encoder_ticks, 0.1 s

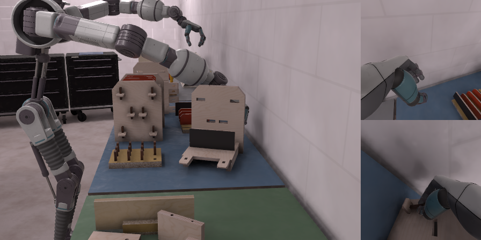R joints 94 27 -118 49 46 -69 58, 899 -473 97, -24 -61 -76, 91 -42 4, 0, tips 20 47 152, 24 71 154, 9 56 79. L joints 128 59 -122 85 117 -38 22, 810 357 415, -1 -47 -88, -100 2 -1, 42, tips 21 -27 153, 34 -89 154, 9 -89 154. Torso joints 543. Base. Camera 555 -2007 565, 6 96 -26, 100 -7 -1
3120,2358,709,2601,2572,1262,2703,0,20,47,152,24,71,154,9,56,79,3505,2725,662,3018,3384,1618,2297,42,21,-27,153,34,-89,154,9,-89,154,543,0,0,2048

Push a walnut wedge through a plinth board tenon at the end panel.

3126,2360,691,2609,2578,1268,2715,0,24,60,148,26,57,149,9,56,79,3506,2724,663,3018,3384,1618,2297,42,21,-27,153,34,-89,154,10,-89,155,543,0,0,2048
